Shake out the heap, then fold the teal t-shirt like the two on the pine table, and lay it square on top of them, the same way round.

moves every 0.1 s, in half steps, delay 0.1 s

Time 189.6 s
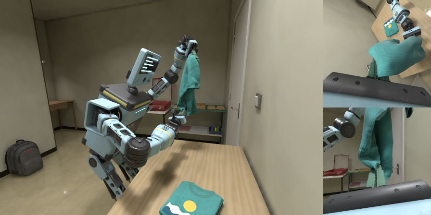C511 R539557506549465580578477442002e473575396 L556473507514570430480571567005e522499577

R501474465481496476500 L512518528
R501472465480494474500 L512518530
R502472464478494473500 L512520530
R501472465476494473500 L514522527
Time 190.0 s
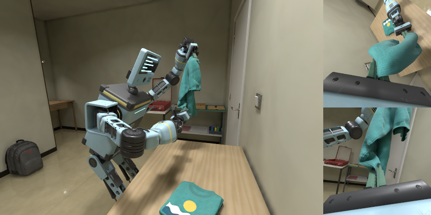C511 R539551498540469587574455450002e470562390 L559477513514570430480571567005e524503582

R501474466477496475500 L511522526
R502472468478496473500e486430495 L511524524502502499500
R501472473478494473500 L511522526
R502472477478496473500 L511524524501500502500e506518528
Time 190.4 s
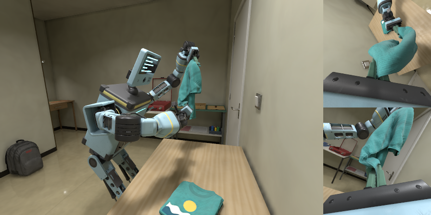C511 R539545491531478592564433462002e467545388 L561482518514570430481571568005e527508588

R503472481480496472500 L508524523499498504500e505520532
R502472483481496470500 L510524522497496505500
R503472482483498469500 L512526522497496505500
R503472481485498469500 L510528520498494507500
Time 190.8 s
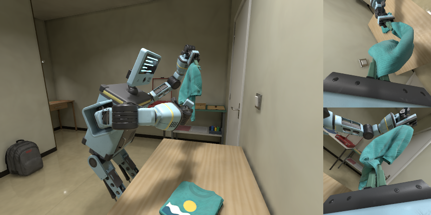C511 R540540487525486596549416475002e464535389 L564487523514570430477571566005e528512594

R503472481485498469500 L510528520496494507500
R503472482485498469500 L510528520496494507500
R504472484485498469500 L510528520496494507500
R504472484483498469500 L510528520496494507500
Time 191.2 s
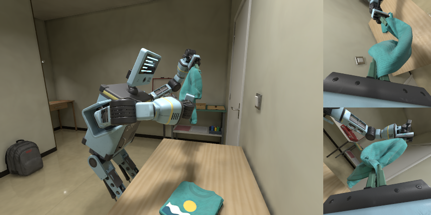C511 R541533482521492597528405486002e463530389 L566493528513568428470572563005e530519600

R504472484483498469500e496474507 L510530520498494507500
R502470485485498469500e496472509 L509532518498494507500
R503470487485498469500 L509532516496494507500
R503470489483498469500 L506532515496494507500
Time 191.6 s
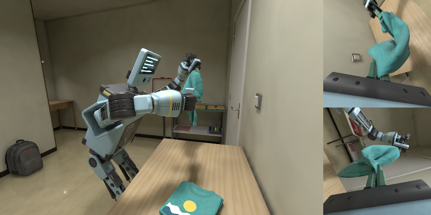C511 R541527479518499598505400498002e462525390 L568500532513567427464572559005e530524606

R503470489483498469500 L506530515496494507500
R502470491485498469500 L506532515496494507500e493520529
R502472493485496469500 L506532513496494509500
R502472493483498469500 L505532511498494507500
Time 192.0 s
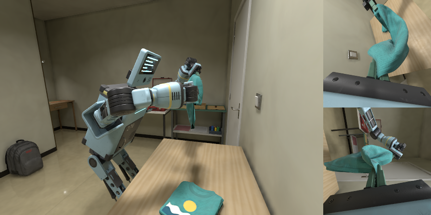C511 R542521477517507598482402510002e461521392 L570507535513566426457571555005e530530612

R503470495483498469500 L504532507496494507500
R499470498485496469500 L502534506496492509500
R500470500483496469500 L502534506495490512500
R500470500483496469500e498472515 L502534506495490514500
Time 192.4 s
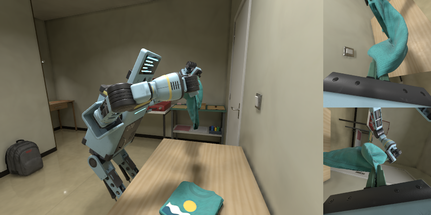C511 R542515476517515597460411520002e461517394 L570514537513564425449570551005e529535616

R501468502483496469500 L502534506496488516500
R501468504483496469500 L501534504494488516500
R502470506483494469500 L501536502494488516500
R504470507483494469500 L501534504494488516500
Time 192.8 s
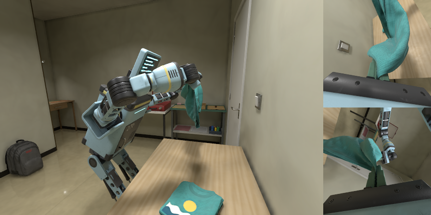C511 R543508477518523596440426529002e461512397 L571522537513563423438565543005e527540621

R505468509483494469500e511492516 L501534504496488516500
R503468512483496469500e513492515 L501536504496488516500
R505468511484496471500e511490518 L501538502494486516500
R506466513483494469500e512490520 L501536502494488516500
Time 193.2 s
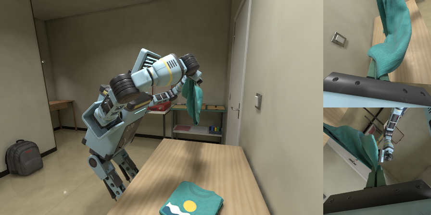C511 R544501479521531593423446535002e463509401 L571530538512561422427559535005e525545625

R506466513483494469500 L501536502494488516500
R506468515484496471500 L502536501495488514500
R506468515486496473500 L501534502495488514500
R506472515487496475500e514494519 L501532502495490514500
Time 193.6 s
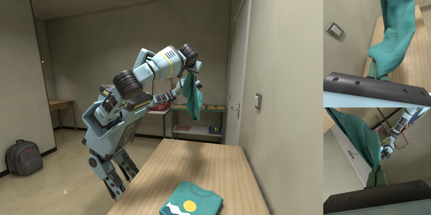C511 R545494482524537590413469537002e466506406 L571538538513560421418552525005e522549629

R506474515487496477500 L501530502495490512500
R508478512488496478500 L500526500497492511500
R505478511491496482500 L500522500496492509500
R503482512491498484500 L500520500498494509500
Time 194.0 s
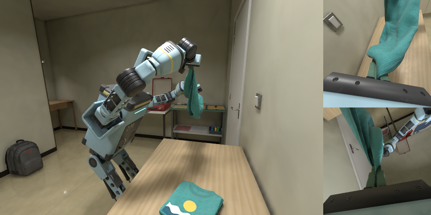C511 R547489485528541587408487536002e468504411 L571544538513558420412545518005e520552632

R503484510494498485500 L501518502498494507500
R504488507495498489500 L500514500498496507500
R504492505496500493500 L500510500499496504500
R501494504496500495500e510502506 L500506500
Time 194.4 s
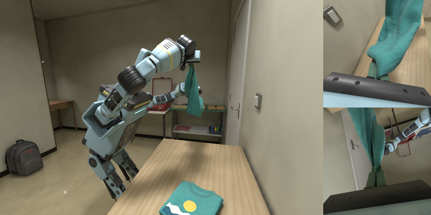C511 R547485487531542585406498535002e469502414 L571547539513558419410541514005e519553633

R501496502e509508502 L500504500499498502500e495496505
R502498501499500498500
L500500500
hold
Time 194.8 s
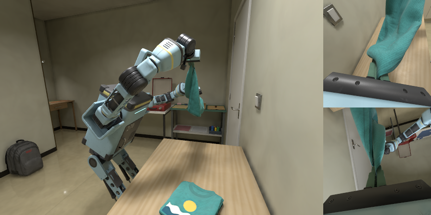C511 R548485487532543585406500535002e470502414 L571548539514557419409540513005e518553634

hold
hold
hold
hold
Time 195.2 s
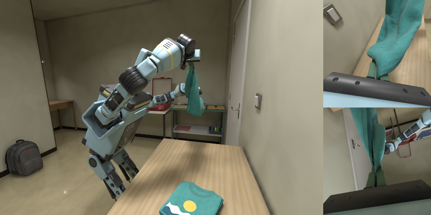C511 R548485487532543585406500535002e470502415 L571548539514557419409540513005e518553634

hold
hold
hold
hold
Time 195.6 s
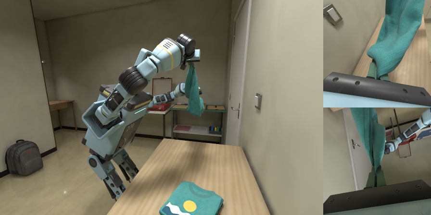C511 R548485487532543585406500535002e470502415 L571548539514557419409540513005e518553634

hold
hold
hold
hold
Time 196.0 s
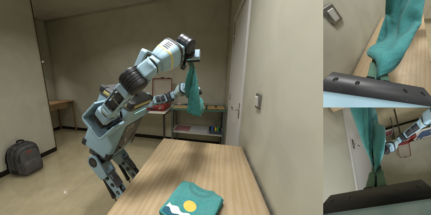C511 R548485487532543585406500535002e470502415 L571548539514557419409540513005e518553634

hold
L500500500500500500540
L500500500500500500540
L500500500500500500540
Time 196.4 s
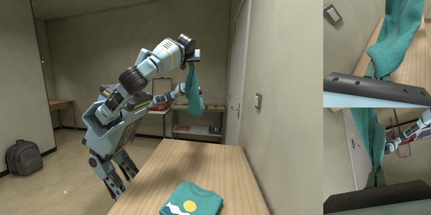C511 R548485487532543585406500535002e470502414 L571548539514557419409540513021e518553634

L500500500500500500540
L500500500500500500538
hold
hold
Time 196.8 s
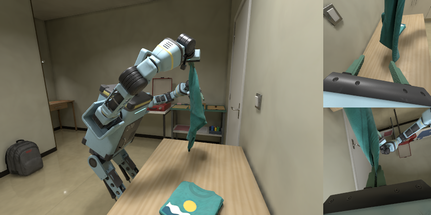C511 R548485487532543585406500535002e470502414 L571548539514557419409540513078e518553634

hold
hold
hold
hold
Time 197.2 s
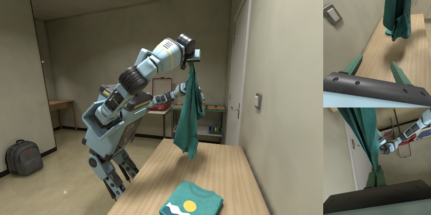C511 R548485487532543585406500535002e470502415 L571548539514557419409540513080e518553634

L499502513
L501506527
L501514541498500501500
L498518544495500504500
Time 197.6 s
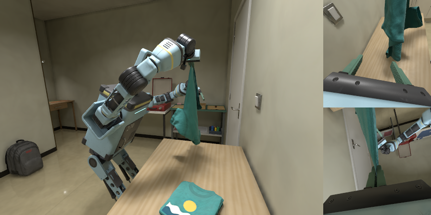C511 R548485487532543585406500535002e470502414 L572549542514557419409540513080e516553635

L492522529486500510500
L486522510477500515500
L484524502474500518500
L485524500474498518500
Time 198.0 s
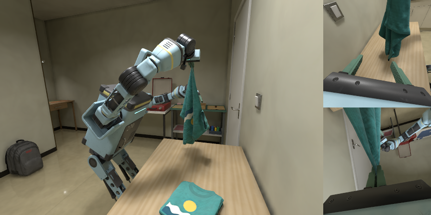C511 R548485487532543585406500535002e470502414 L569554547510548413406534508080e510556641

L487524499472498518500
L487524499472500518500
L489526497474500518500
L488528495474498518500
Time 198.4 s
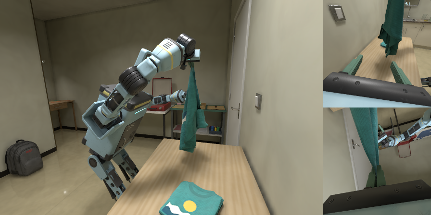C511 R548485487532543585406500535002e470502414 L567559547505530405402521502080e504558645

L490528494474498518500
L492528494474500518500
L493522491479500514500e496530499
L495518491484500511500e498546494
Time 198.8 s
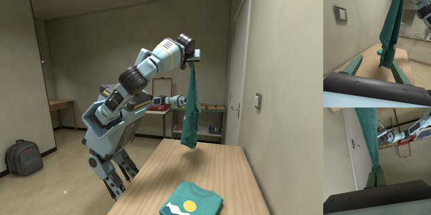C511 R548485487532543585406500535002e470502415 L565565546503511401400508498080e501561647

L496516493486500510500e496546495
L497514497488500510500e496538495
L497510497491500507500e496530495
L499508496495500504500
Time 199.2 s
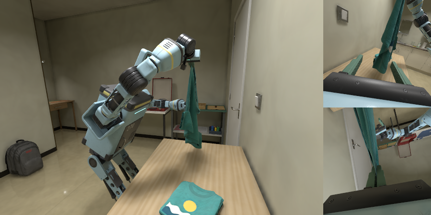C511 R548485487532543585406500535002e470502415 L564568545503502400400501497080e500570646

L499504498
hold
hold
hold
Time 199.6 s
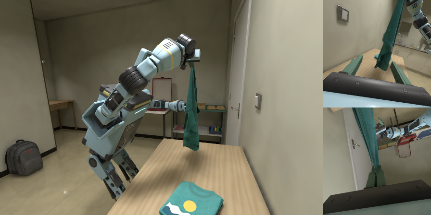C511 R548485487532543585406500535002e470502414 L564569544503500400400500497080e500572645

hold
hold
hold
hold
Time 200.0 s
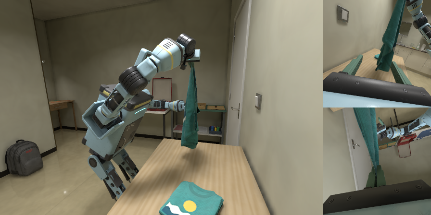C511 R548485487532543585406500535002e470502414 L564569544503500400400500497080e500572645

hold
hold
hold
hold
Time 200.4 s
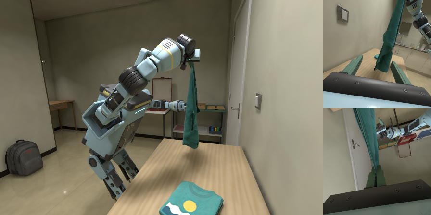C511 R548485487532543585406500535002e470502414 L564569544503500400400500497080e500572645

hold
hold
hold
hold
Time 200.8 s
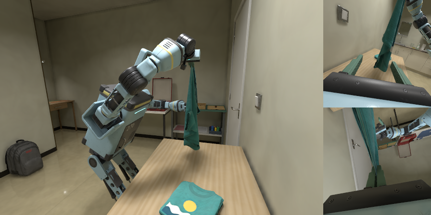C511 R548485487532543585406500535002e470502414 L564569545503500400400500497080e500572645

hold
hold
hold
hold
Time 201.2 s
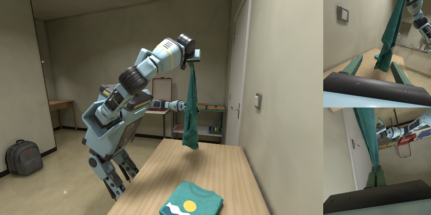C511 R548485487532543585406500535002e470502414 L564569545503500400400500497080e500572645

hold
hold
hold
hold
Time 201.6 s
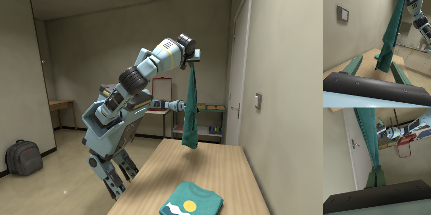C511 R548485487532543585406500535002e470502414 L564569544503500400400500497080e500572645

hold
hold
hold
hold
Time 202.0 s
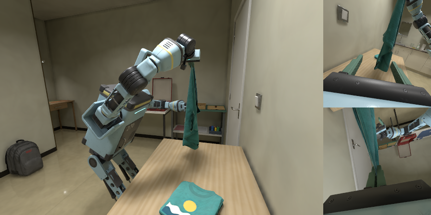C511 R548485487532543585406500535002e470502414 L564569544503500400400500497080e500572645

hold
hold
hold
hold
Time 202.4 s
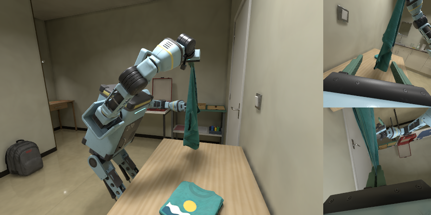C511 R548485487532543585406500535002e470502414 L564569544503500400400500497080e500572645

hold
hold
hold
hold
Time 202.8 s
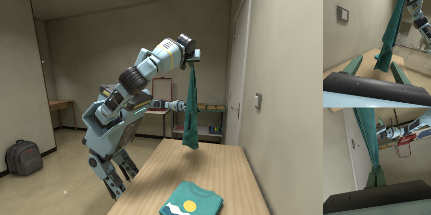C511 R548485487532543585406500535002e470502414 L564569544503500400400500497080e500572645

hold
hold
hold
hold
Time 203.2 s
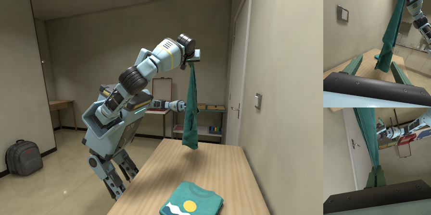C511 R548485487532543585406500535002e470502414 L564569544503500400400500497080e500572645

hold
hold
hold
hold
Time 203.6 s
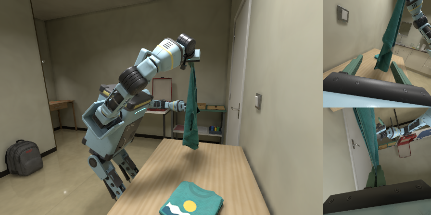C511 R548485487532543585406500535002e470502414 L564569544503500400400500497080e500572645

hold
hold
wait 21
R498500501499498498500
hold
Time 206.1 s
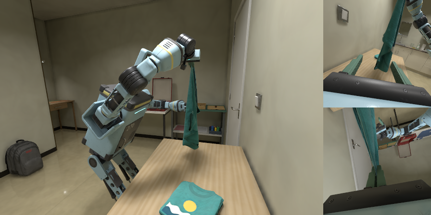C511 R548485487532543585406500535002e470502414 L564569544503500400400500497080e500572645

R500500500498498499500
R498500501497496497500
R498500501496496495500
R498500501496496495500
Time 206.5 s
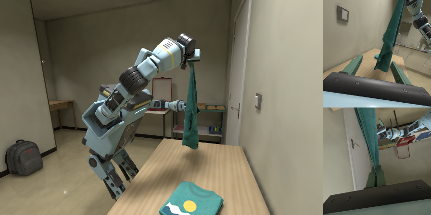C511 R547485487530543585405503533002e470502415 L564569545503500400400500497080e500572645

R498500501496494495500
R496500501496494493500
R496500501496492493500
R496500501493492491500
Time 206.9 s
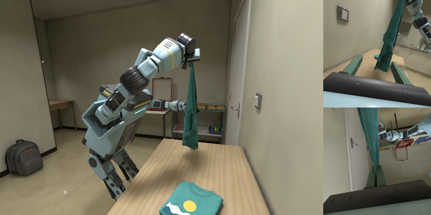C511 R547485487529544585404508529002e471502415 L564569545503500400400500497080e500572645

R496502501493492491500
R496500501493490491500
R496500501491490490500
R497502503490490488500
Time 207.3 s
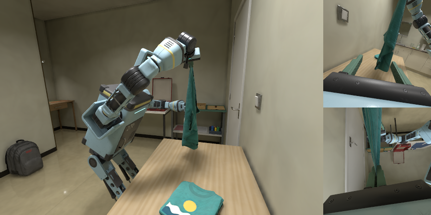C511 R546485487526547584403515521002e472502417 L564569544503500400400500497080e500572645

R495500504492488488500
R494500502490486488500
R494502502490486486500
R492502502489486484500
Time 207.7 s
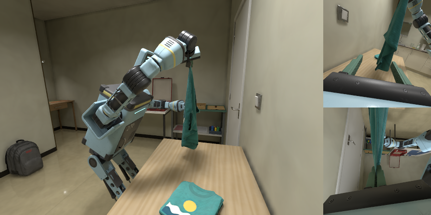C511 R545485488523551583404525511002e473502419 L564569544503500400400500497080e500572645

R494502502489486484500
R494500502487484485500
R493500504487484485500
R493500504487484483500
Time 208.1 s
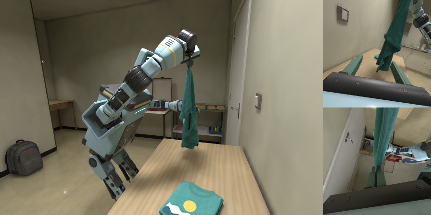C511 R543485488520555581407537498002e474502422 L564569544503500400400500497080e500572645

R494502502489484482500
R494502500489484484500
R494502500487484485500
R492500502487484483500
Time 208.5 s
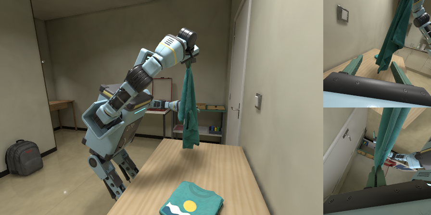C511 R542486489517560578413547483002e475501424 L564569544503500400400500497080e500572645

R493500504487484483500
R494500502487484483500
R494502502487484485500
R494502502489484484500
